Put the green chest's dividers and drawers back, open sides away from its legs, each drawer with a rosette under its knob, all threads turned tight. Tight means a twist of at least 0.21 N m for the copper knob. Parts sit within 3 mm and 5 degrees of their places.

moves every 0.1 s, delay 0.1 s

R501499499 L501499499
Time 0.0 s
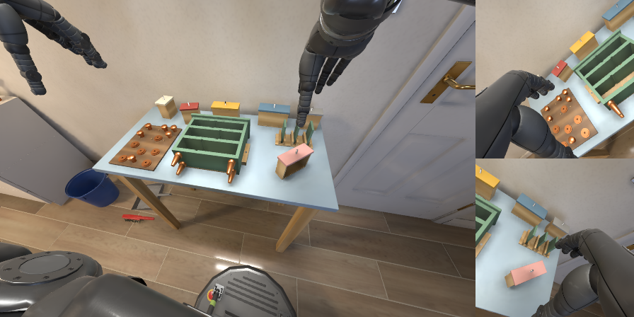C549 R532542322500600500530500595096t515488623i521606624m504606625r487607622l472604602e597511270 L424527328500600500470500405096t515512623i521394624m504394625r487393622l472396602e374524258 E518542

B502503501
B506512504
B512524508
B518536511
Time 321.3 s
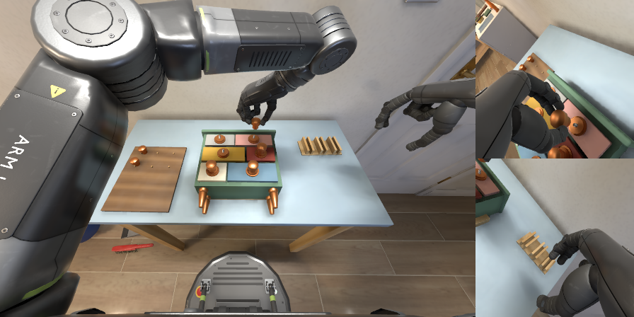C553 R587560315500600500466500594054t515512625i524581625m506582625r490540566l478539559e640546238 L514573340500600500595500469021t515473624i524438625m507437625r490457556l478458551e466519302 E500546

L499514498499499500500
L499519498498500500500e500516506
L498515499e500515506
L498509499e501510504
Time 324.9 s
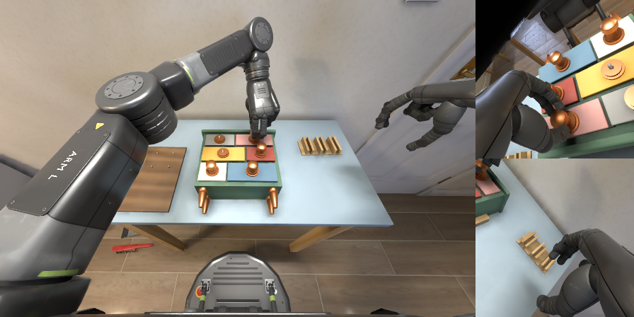C553 R587560315500600500466500594054t515512625i524581625m506582625r490540566l478539559e639546238 L514583340504600501478500598019t516473624i524438625m506438624r490457556l478458551e459543309 E500546

L499500498500500501500
Lt500489497i499505498m500505498
Lt500499500i500500499m500501500e502496499
L499500498500498501500t500501500i500499500m500499500
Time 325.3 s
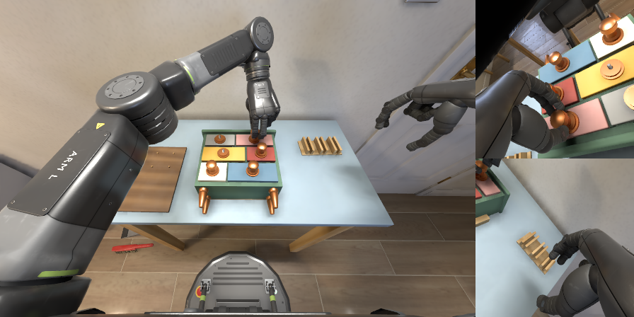C553 R588560314500600500466500594054t515512625i524581625m506582625r490540566l478539559e640546237 L515583340503600501479499598020t515473624i523438625m507438625r490457556l478458551e460543309 E500546

L499500499500494501500t500501500i500498500m500498500
L499500499500482500500t500501500i500498500m500497500
L499500499500464500500t500502500i500497500m500497500e457502504
L498499499499449500500t500503500i500497500m500497500
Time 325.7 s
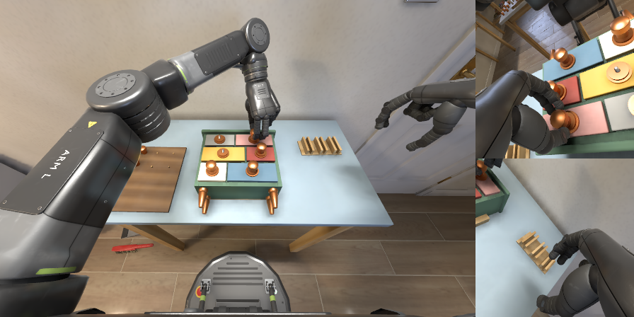C553 R587560315500600500466500594054t515512625i524581625m506582625r490540566l478539559e639546237 L515583340502600502462499593025t515476625i524436625m507435625r490457556l478458551e456542310 E500546

L498498499499442500500t500502500e438496498
L499498499499440500500t500499500i500497500m500498500r500502504l500502504
L499498499499442499500m500498500l500501503e450482489
L500499500499444499500r500502507l501502505
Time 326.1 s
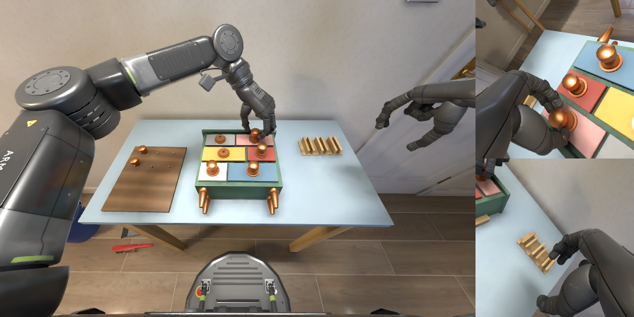C553 R588560314500600500466500594054t515512625i524581625m506582625r490540566l478539559e640546237 L515583340499600502407499537030t515477624i524432625m507432625r490458558l478459553e433541309 E500546

L499499500499449499500r500500504
L500499499499453498500r500500502l500500502e486460486
L499498499500456499500r500500502l500500502
L499497499500459499500l501501502
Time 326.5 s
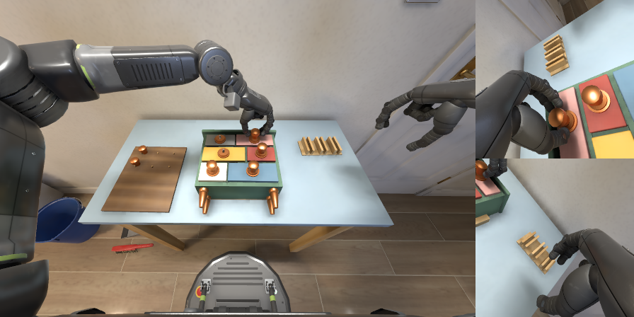C553 R588560315500600500466500594054t515512625i524581625m506582625r490540566l478539559e640546237 L515584340500600500405500468030t516476624i524431625m507431625r490459562l478460556e421529303 E500546

L500499499500461499500r500500502l501501503
L500499499500460499500r500500502
L499499499500459500500e526474492
L499498499500457500500e527488499
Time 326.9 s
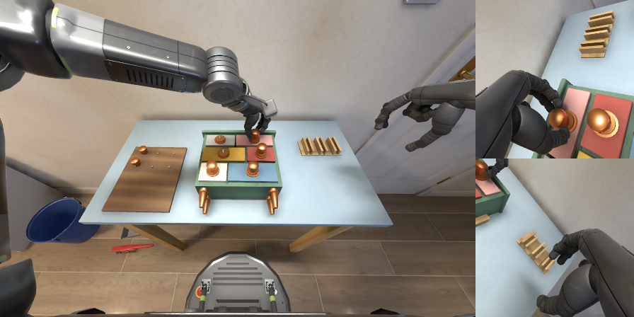C553 R588561315500600500466500594054t515512625i524581625m506582625r490540566l478539559e640546238 L515584340500600500436500423030t516476624i524431625m507431625r490459565l479461559e426511298 E500546

L499499500500450500500
L500498500500445499500e549486497
L500499500500442499500
L500499499500442500500e551506503
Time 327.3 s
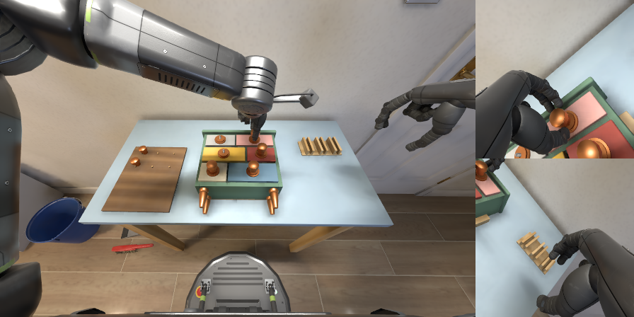C553 R588560315500600500466500594054t515512625i524581625m506582625r490540566l478539559e640546238 L515584340501600500502500400030t516476624i524431625m507431625r490459566l479461559e440506297 E500546

L500499499500442500500e542531516
L499499498499441500500e534550523
L498500498499440499500e532558522
L498501498498444500500e534550513
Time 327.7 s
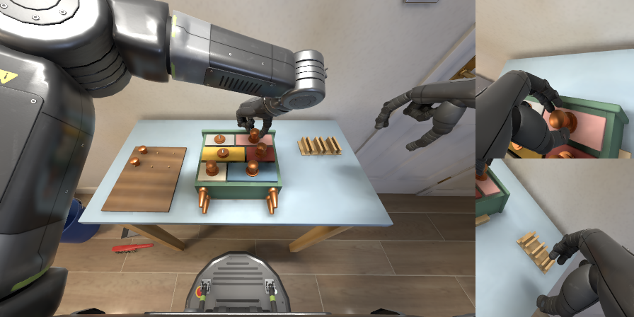C553 R587560315500600500466500594054t515512625i524581625m506582625r490540566l478539559e640546238 L514583340501600502574501433030t516476624i524431625m507431625r490459566l479461559e457514302 E500546

L499500498498464500500
hold
L499499497500497500500
hold
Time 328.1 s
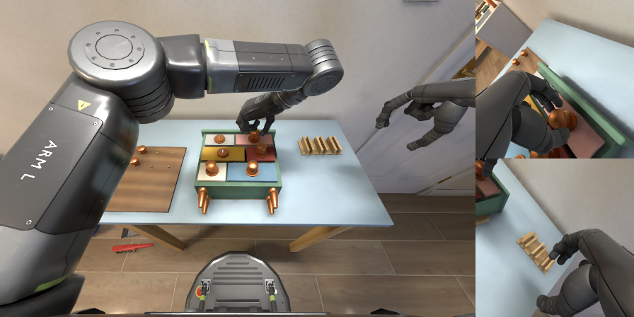C553 R587560314500600500466500594054t515512625i524581625m506582625r490540566l478539559e639546237 L514583340500600501595500470030t516476624i524431625m507431625r490459566l479461559e465527305 E500546

hold
L499500500t499495500i500504500m500504500
L499499500500501500500
L499499499t500495500i500504500m500504500
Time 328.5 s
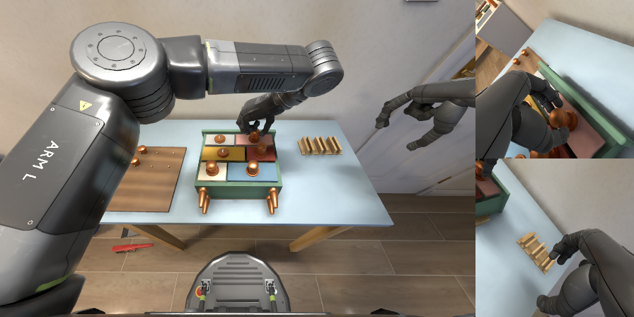C553 R587560314500600500466500594054t515512625i524581625m506582625r490540566l478539559e640546238 L514583340500600500596500470026t515474625i524433625m507433625r490459566l479461559e466527305 E500546

L499499499500501500500t500500499i500504500m500504500
L498499499500503500500i500502500m500499500
L499499499500507500500t501491498i499503499m499503499l500499499
L499499498500517500500t501483496i499505498m499506498r500500497l500500498
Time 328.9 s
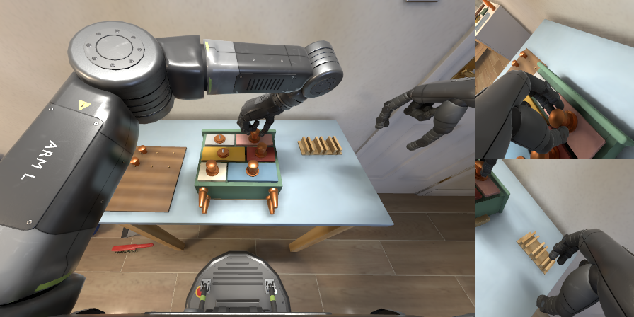C553 R587560314500600500466500594054t515512625i524581625m506582625r490540566l478539559e640546238 L514583340500600500594500467024t515474624i524436625m507435625r490459566l479461559e465527305 E500546

L499499499500528499500l501500497
L498499499500543499500i499506498r500500497l501500497
L498499500500554500500m500506497r500500497
L498499499500559500500l500500498e449501504
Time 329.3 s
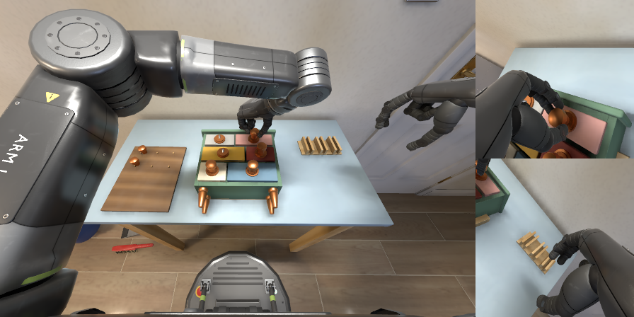C553 R587560314500600500466500594054t515512625i524581625m506582625r490540566l478539559e639546238 L514583340500600500569500427021t516471624i523436625m506435625r490459562l479461556e457525306 E500546

L499499499500560500500t500484495i499507498m500507497r500500497l500500498
L499499500500561500500t500483495i499508498m500508497l500499498
L499499500500561500500t500481494i499509498m500509497r500499497l500499498
L499499499500558499500l500499498e453516495
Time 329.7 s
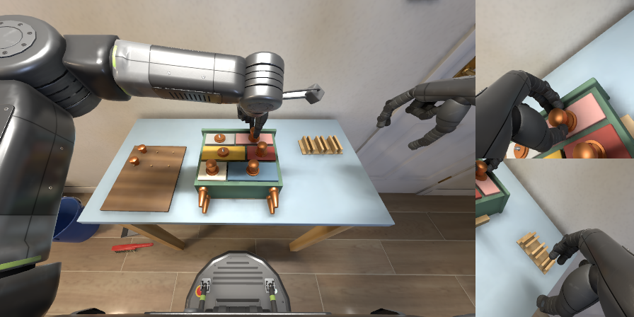C553 R587559314500600500466500594054t515512625i524581625m506582625r490540566l478539559e640546237 L515583339499600500490500400020t516471624i523436625m506435625r490459559l479460554e436526306 E500546

L499499499500554499500r499499498l500499498
L499499500500550499500i499509497r499499498
L499499500500547499500
L499499501500545499500
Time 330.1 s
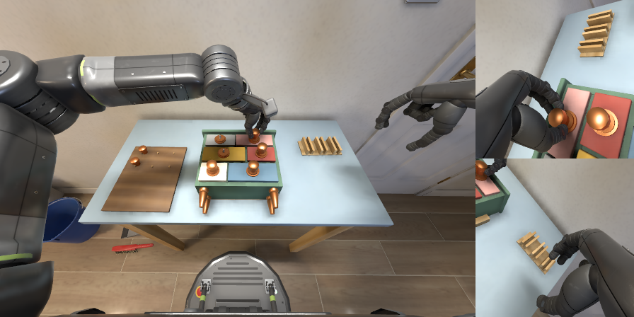C553 R588560315500600500466500594054t515512625i524581625m506582625r490540566l478539559e640546238 L515584340499600500425500434020t515471624i524436625m506436625r490458557l478459551e420534305 E500546

L499499500500545499500e502521504
L499499500500546500500
L499499500500548500500
L499499500500553500500e535518511
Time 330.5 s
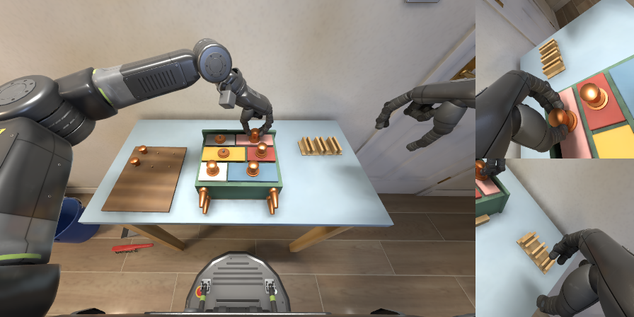C553 R588560315500600500466500594054t515512625i524581625m506582625r490540566l478539559e640546237 L515584340500600500400500491020t515471624i524436625m506435625r490458556l478459551e420543306 E500546

L499499499500556500500
L500499499501560500500
L500499499501562500500e568496505
L500500498500562500500e573482498
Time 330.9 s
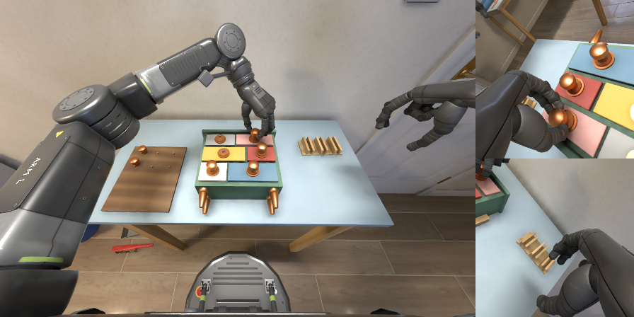C553 R588560314500600500466500594054t515512625i524581625m506582625r490540566l478539559e640546237 L515583340501600500424500565020t515471624i524436625m506436625r490458556l478459551e437549310 E500546

L499499498500558501500
L499498498501535501500
L499499498501514501500
hold
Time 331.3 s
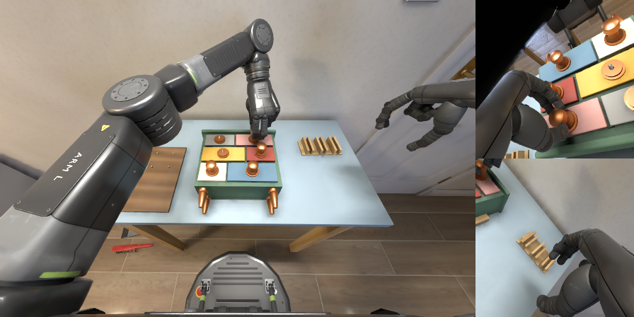C553 R588560314500600500466500594054t515512625i524581625m506582625r490540566l478539559e639546237 L514583340501600500477501597020t516471624i524436625m506436625r490458556l478459551e461544309 E500546

L499499499t498481494r500499499l500499500
hold
hold
Lt500488497i499505499m500506498e502494499
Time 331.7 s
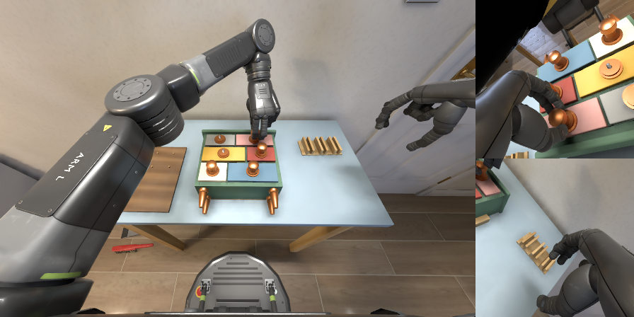C553 R588560314500600500466500594054t515512625i524581625m506582625r490540566l478539559e640546237 L514584340501600500479500598020t515471624i524436625m506436625r490457556l478458551e462544309 E500546

L499499499500499500500t500497500i500501500m500501500
L499499499500496500500t500501500i500499500m500499500
L499499499500489500500t500501500i500499500m500499500e488497502
L499499499501471500500t500501500i500498500m500498500
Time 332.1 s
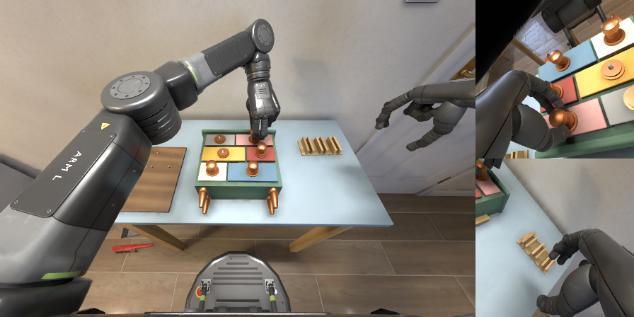C553 R588560314500600500466500594054t515512625i524581625m506582625r490540566l478539559e640546237 L515584340501600500475500597023t515473625i524435625m506435625r490457556l478458551e462543309 E500546

L498499499501453500500t500502500i500497500m500497500
L497499499500443500500
L498498499499442499500e437496496
L500498498500441499500m500499500r500500503l500501501
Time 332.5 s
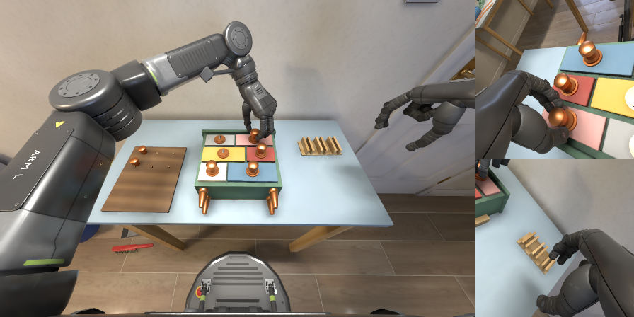C553 R587560314500600500466500594054t515512625i524581625m506582625r490540566l478539559e640546237 L514584340499600501422499562028t515475625i524432625m506432625r490457556l478458551e442543310 E500546

L500498498500442499500i500499500r500501504l501503504e452478487
L499497498500447499500r500502507l501502506
L499497499500453499500r500501504l500500504
L499498499501456499500r500499503l500500503e492458485
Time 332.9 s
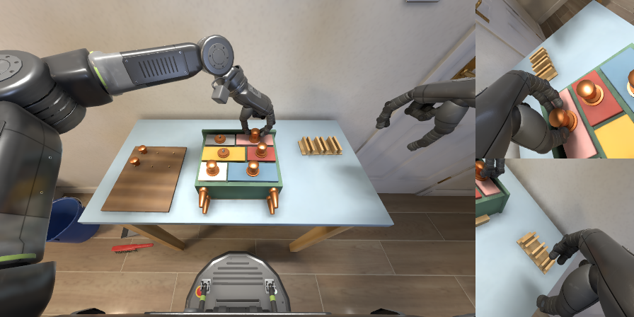C553 R588560314500600500466500594054t515512625i524581625m506582625r490540566l478539559e640546237 L515583340499600500401499490029t515475625i524431625m506431625r490459562l479461556e423534305 E500546

L499499500501459499500r500500502
L499498499500461499500r500500502l500500502e513452484
L500499499500460499500l501500502
L499498499500459500500r500501501e525467489
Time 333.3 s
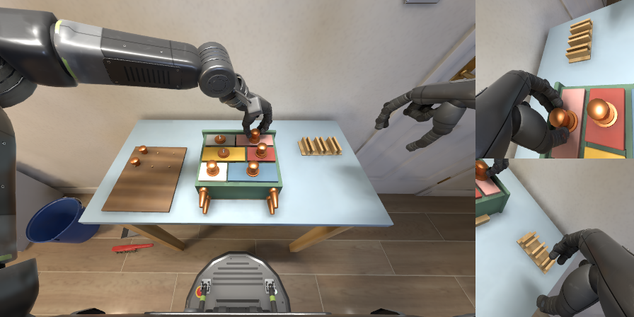C553 R588560315500600500466500594054t515512625i524581625m506582625r490540566l478539559e640546237 L515583340500600500422500438029t515475625i524431625m506431625r490459564l478460558e423517300 E500546

L499498499500458500500r500501501e523486498
L499499499500454499500r500501501
L500499500500448499500
L500499500500443500500
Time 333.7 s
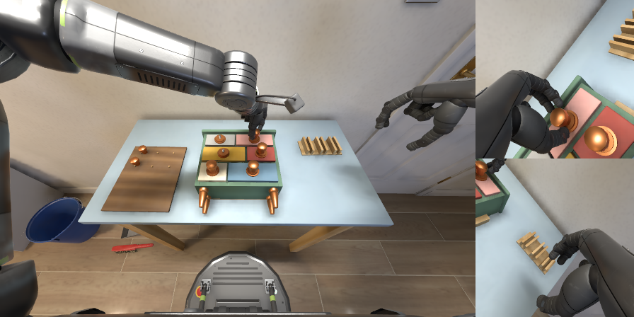C553 R588560315500600500466500594054t515512625i524581625m506582625r490540566l478539559e640546237 L514583340500600500472500404029t515475625i524431625m506431625r490460565l479461559e432508297 E500546

L500499499500442500500
L500499499500441500500e549511505
L499499499499441500500e541534516
L499500498499441499500e533552522
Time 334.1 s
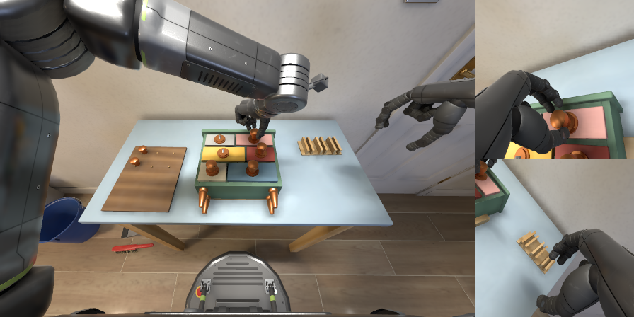C553 R588560315500600500466500594054t515512625i524581625m506582625r490540566l478539559e639546238 L514583341500600501552501414029t515475625i524431625m506431625r490460566l479461559e452507298 E500546

L499501498499442499500e532558520
L499501498499453500500e529545511
L498500498498475501500
L498499497
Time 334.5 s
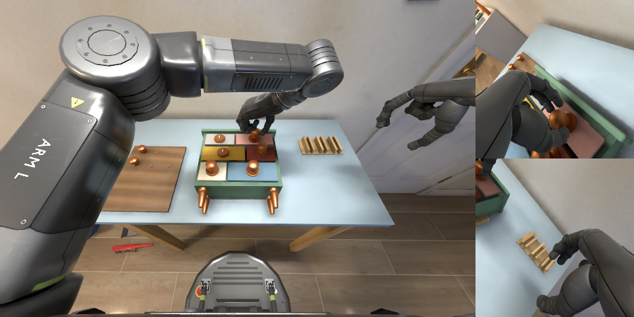C553 R587560314500600500466500594054t515512625i524581625m506582625r490540566l478539559e639546237 L514583340500600501595500468029t515475625i524431625m506431625r490460566l479461559e464527305 E500546

hold
hold
hold
hold
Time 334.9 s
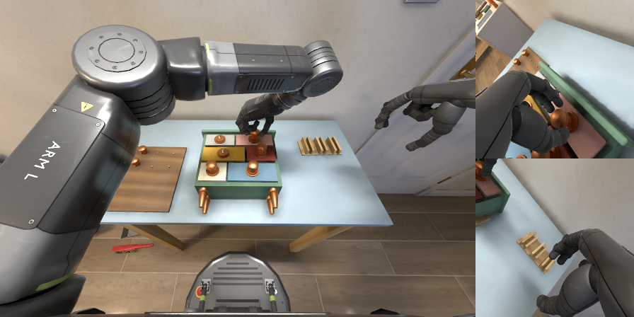C553 R587560315500600500466500594054t515512625i524581625m506582625r490540566l478539559e640546238 L514583340500600500596500470029t515475625i524431625m506431625r490460566l479461559e465528305 E500546

L500500499
hold
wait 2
Lt500494500i499505500m500505500
hold
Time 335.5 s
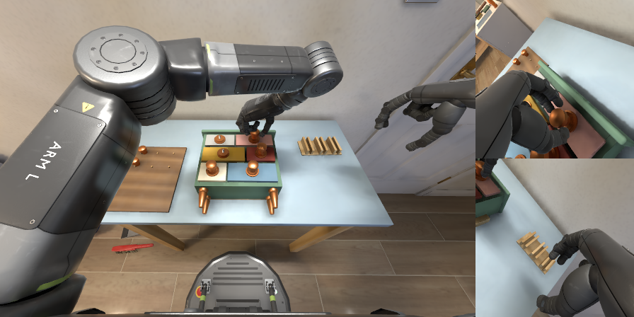C553 R587560315500600500466500594054t515512625i524581625m506582625r490540566l478539559e640546238 L514584340500600500595500470029t515475625i524431625m506431625r490460566l479461559e466528305 E500546

Lt500494500i500505500m500505500
L499499499500501500500t500498500i500501500m500501500
L499499499500504500500t501491497i499504499m500504498r500500499l500500499
L499499499500508500500t501483495i499507498m500507497r500500497l500500497
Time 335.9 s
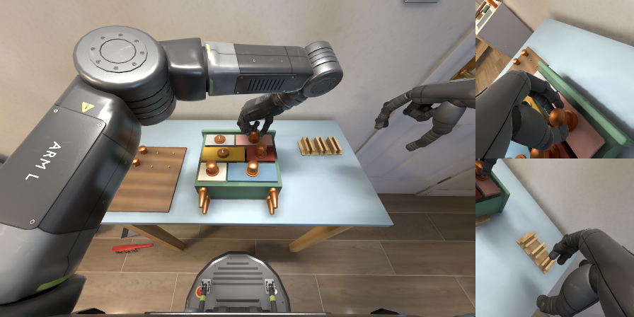C553 R587560315500600500466500594054t515512625i524581625m506582625r490540566l478539559e640546238 L514583340500600500595500470023t515472625i524435626m506435626r490460566l479461559e466528305 E500546

L499499499501517499500t502479493i499510497m500509496
L499498500501528499500r500500497l501500497
L498499500500542500500i498510497m500510496r500500497l501499498
L499499499500553500500i498510497l501499498
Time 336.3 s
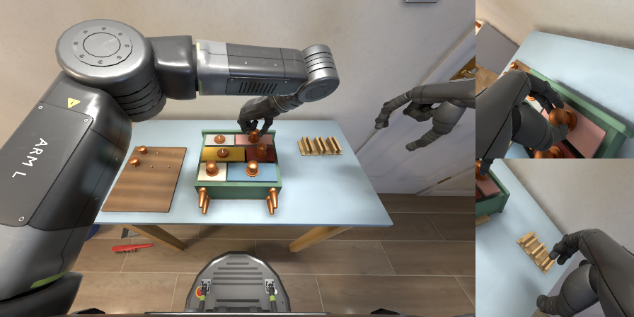C553 R587560315500600500466500594054t515512625i524581625m506582625r490540566l478539559e639546238 L514584340500600501586500448020t516470624i524435625m506435625r490460562l479461556e460526306 E500546

Re500501500 L499499499500560500500r500500497l500500498e449502504
L499499499500561500500
L499499500500561500500t501480493r500499497l500500498
L499499500500561500500
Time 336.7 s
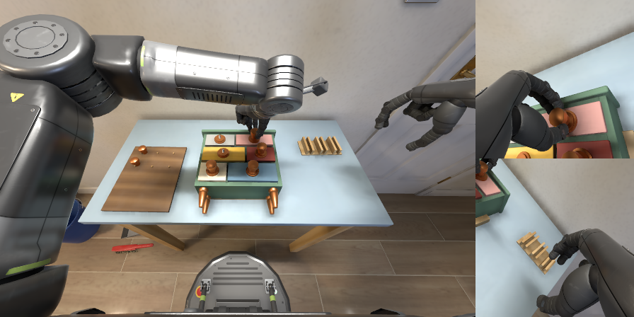C553 R587560315500600500466500594054t515512625i524581625m506582625r490540566l478539559e640546238 L515583340500600500523500403020t516470624i524435625m506435625r490460559l479460554e441526307 E500546

L499499499500557499500e455515495
L499499499500554499500r499499499l500499499
L499499500500550499500
L499499500500547499500
